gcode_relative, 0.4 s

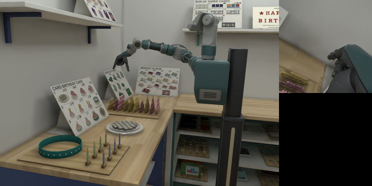R 652 -346 316, 7 0 -100, 99 -10 7, 72, tips 15 -12 123, 15 106 124, 6 43 74, -10 40 66, -21 39 60. Base. Camera 84 1333 504, 24 -95 -20, -97 -25 2

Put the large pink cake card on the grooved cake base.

G91 G1 X0.2 Y-0.2 Z-40.1 A0.0 B0.0 C0.0 S71.7
